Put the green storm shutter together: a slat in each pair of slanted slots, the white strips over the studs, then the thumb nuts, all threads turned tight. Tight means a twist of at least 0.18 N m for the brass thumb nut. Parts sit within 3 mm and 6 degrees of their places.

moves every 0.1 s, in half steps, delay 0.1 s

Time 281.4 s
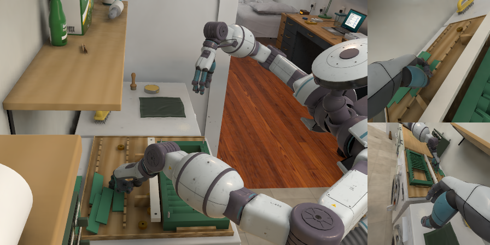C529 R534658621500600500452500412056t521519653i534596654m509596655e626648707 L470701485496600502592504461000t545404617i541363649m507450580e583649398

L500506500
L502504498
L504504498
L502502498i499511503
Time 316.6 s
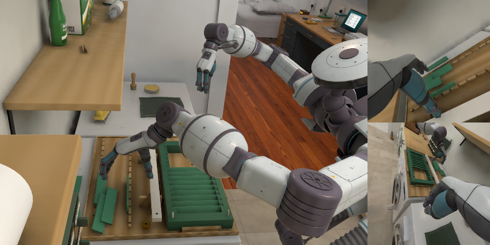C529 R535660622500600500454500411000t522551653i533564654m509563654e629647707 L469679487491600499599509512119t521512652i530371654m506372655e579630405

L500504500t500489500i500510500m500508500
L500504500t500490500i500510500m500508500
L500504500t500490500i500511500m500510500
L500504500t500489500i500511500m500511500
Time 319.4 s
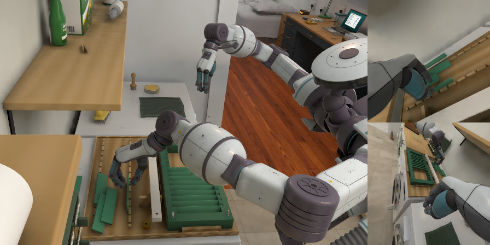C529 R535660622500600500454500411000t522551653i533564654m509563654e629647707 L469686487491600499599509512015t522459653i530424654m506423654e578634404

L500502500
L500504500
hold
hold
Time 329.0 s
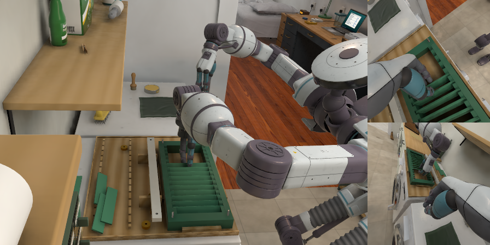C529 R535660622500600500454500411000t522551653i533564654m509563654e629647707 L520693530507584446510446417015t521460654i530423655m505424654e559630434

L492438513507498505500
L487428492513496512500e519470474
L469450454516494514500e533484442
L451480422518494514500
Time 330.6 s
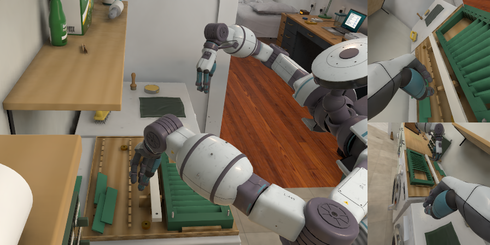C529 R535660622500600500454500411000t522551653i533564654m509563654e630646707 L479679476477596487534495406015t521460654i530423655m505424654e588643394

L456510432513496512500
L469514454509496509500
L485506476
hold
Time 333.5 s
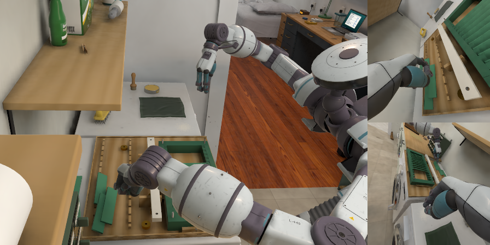C529 R535660622500600500454500411000t522551653i533564654m509563654e629647707 L468686460468595496537508407000t545404617i540363649m507450580e592652390

L500550502e506514497
L500544500
L500536500
L500520500
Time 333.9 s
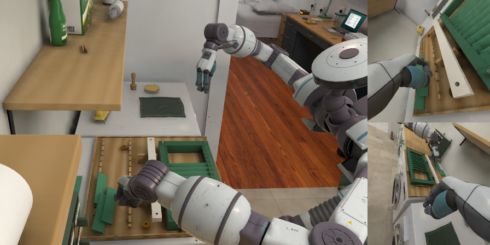C529 R535660622500600500454500411000t522551653i533564654m509563654e629647707 L468697461469595496537508407000t545404617i540363649m507450580e592656390

hold
hold
hold
hold
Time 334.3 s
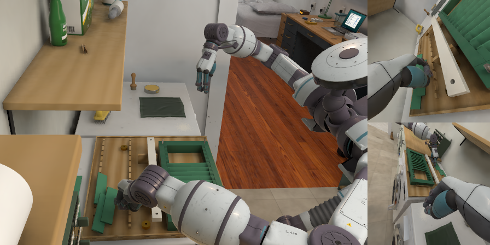C529 R535660622500600500454500411000t522551653i533564654m509563654e629647707 L468699461468595496537508407000t545404617i540363649m507450580e593657390

hold
L500502500
L500504500
L500506500
L500506500
L500506500
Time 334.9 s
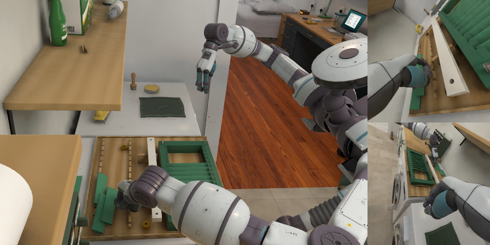C529 R535660622500600500454500411000t522551653i533564654m509563654e629647707 L468700461468595496537508407000t545404617i540363649m507450580e593658390

L500500500
Li501501501
hold
hold
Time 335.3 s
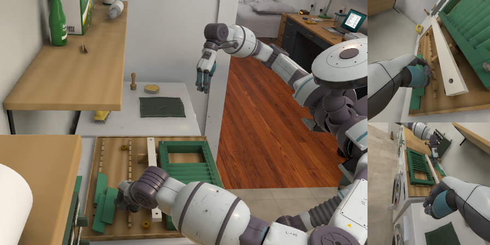C529 R535660622500600500454500411000t522551653i533564654m509563654e629647707 L468700461468595496537509407000t545404617i540363650m507450580e593658390

Li500501500
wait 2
L496500500
L492498499
L488500499
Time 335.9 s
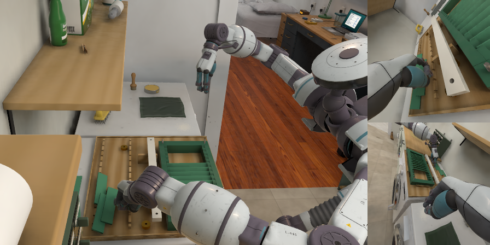C529 R535660622500600500454500411000t522551653i533564654m509563654e629647707 L467700461468595496537509407000t545404617i540364650m507450580e593658390

L486500498
L488500499
L488500499
L488500499
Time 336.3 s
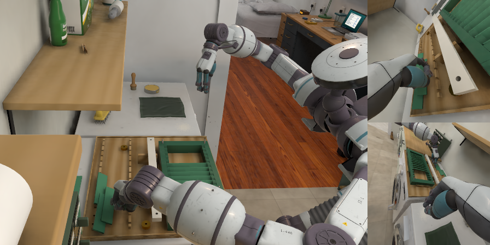C529 R535660622500600500454500411000t522551653i533564654m509563654e629647707 L465700460468595496537509407000t545404617i540364650m507450580e591658392

L488500499
L488500499
L486500498
L486500498
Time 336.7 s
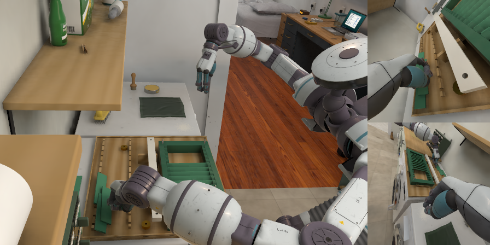C529 R535660622500600500454500411000t522551653i533564654m509563654e629647707 L462700460468595496537509407000t545404617i540364650m507450580e589658393

L488500499
L492500499
hold
hold
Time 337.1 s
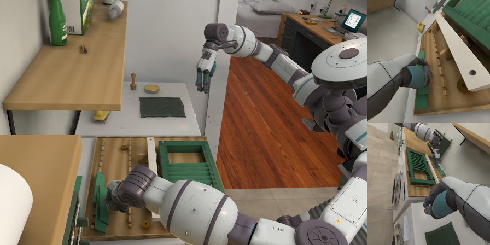C529 R535660622500600500454500411000t522551653i533564654m509563654e629647707 L460700460468595496537509407000t545404617i540364650m507450580e587659395

hold
hold
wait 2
L498500500
L496500500
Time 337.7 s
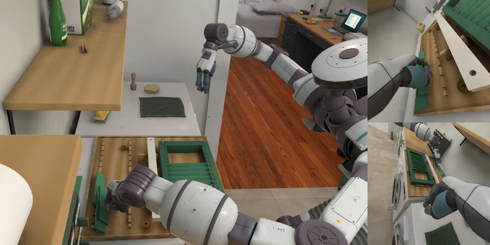C529 R535660622500600500454500411000t522551653i533564654m509563654e629647707 L460700460468595496537509407000t545404617i540364650m507450580e587659395

L494500499
L492500499
L492500499
L492500499
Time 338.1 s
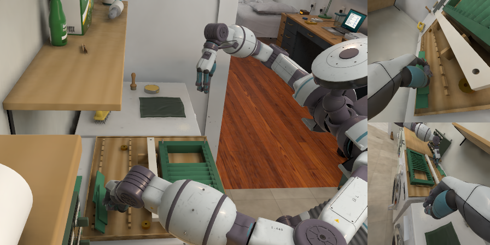C529 R535660622500600500454500411000t522551653i533564654m509563654e629647707 L459700460468595496537509407000t545404617i540364650m507450580e586659396

L492500499
L492500499
L494500499
L494500499
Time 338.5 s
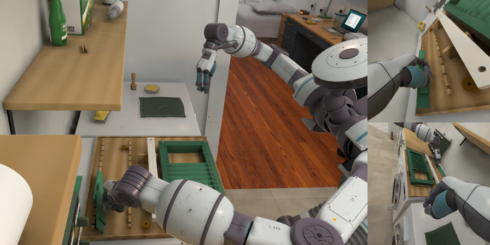C529 R535660622500600500454500411000t522551653i533564654m509563654e629647707 L457700460468595496537508407000t545404617i540364650m507450580e585659397

L494500499i499500500
hold
Li499499500
hold
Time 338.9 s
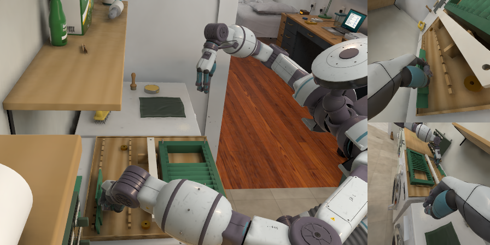C529 R535660622500600500454500411000t522551653i533564654m509563654e629647707 L456700459468595496537508407000t545404617i540364650m507450580e584659398

hold
hold
hold
Li500501500
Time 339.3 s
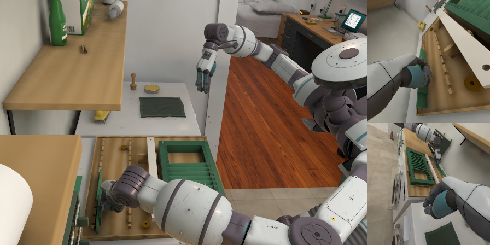C529 R535660622500600500454500411000t522551653i533564654m509563654e629647707 L456700459468595496537508407000t545404617i540363650m507450580e584659398

hold
hold
L508498501
L514494502e511492489
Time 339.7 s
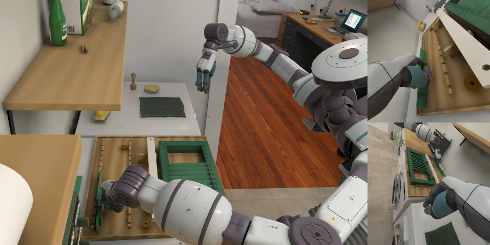C529 R535660622500600500454500411000t522551653i533564654m509563654e629647707 L456700459468595496537508407000t545404617i540364650m507450580e584659398

L514486502e511486489
L510474501
L504462500
L500454502
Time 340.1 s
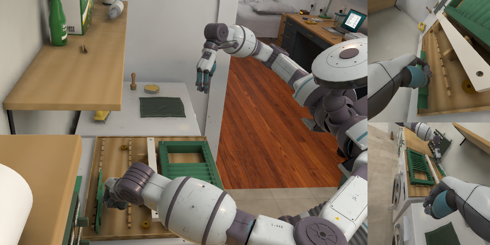C529 R535660622500600500454500411000t522551653i533564654m509563654e629646707 L458696460468595496537509407000t545404617i540364650m507450580e586657396

L497454506502496500500
L495462511502490498500
L491476521504480497500e493476505
L488486533506470497500
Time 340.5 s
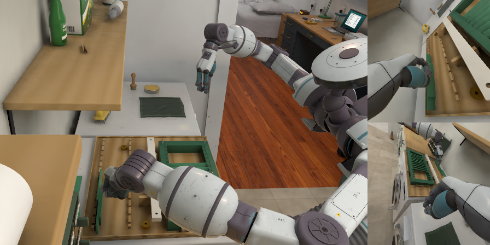C529 R535660622500600500454500411000t522551653i533564654m509563654e629646707 L458687461469595496540509409000t545404617i540364650m507450580e585653396

L485490537508464497500
L485492537508464497500
L485492539508464497500
L485494539508464497500e486474514
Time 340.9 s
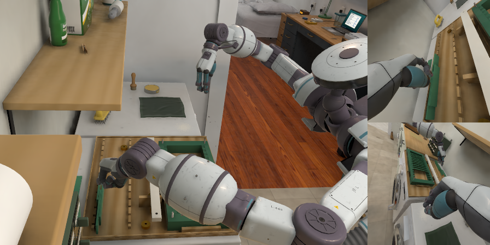C529 R535660622500600500454500411000t522551653i533564654m509563654e629646707 L455685468473596494562512422000t545404617i540364650m507450580e583649398

L485492539506464497500
L485490537507464495500
L485492539509464495500
L485492537508464497500
